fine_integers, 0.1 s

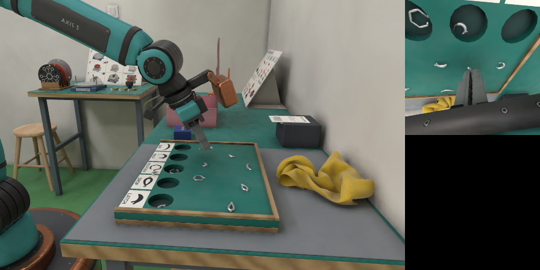R 619 212 60, 36 27 -89, -59 81 0, 3. Camera 870 -389 303, -37 87 -32, 92 40 1
61878,21243,6040,-8324,25581,1998,302

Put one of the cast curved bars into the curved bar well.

60706,21714,6195,-7647,25779,1836,531
